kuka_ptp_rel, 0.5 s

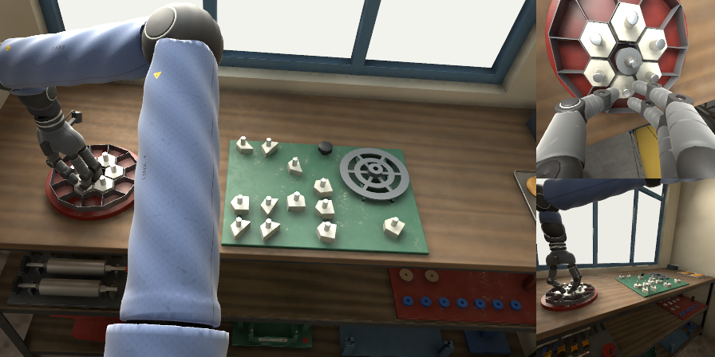R joints 111 -4 -118 86 -71 25 -77, 743 157 69, -5 -14 -99, -28 -95 15, 17, tips 0 -22 176, 15 20 178, -15 14 177. Torso joints 598. Base. Camera -4 -320 986, 67 1 -74, 9 -99 7

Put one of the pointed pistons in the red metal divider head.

PTP_REL {A1 1.24, A2 0.34, A3 0.66, A4 0.28, A5 -0.78, A6 1.01, A7 -0.31}
GRIP(28.4)
SET_thumb({thumb_x 0.0, thumb_y 1.2, thumb_z -0.3})
SET_middle({middle_x 0.0, middle_y 1.4, middle_z -0.2})
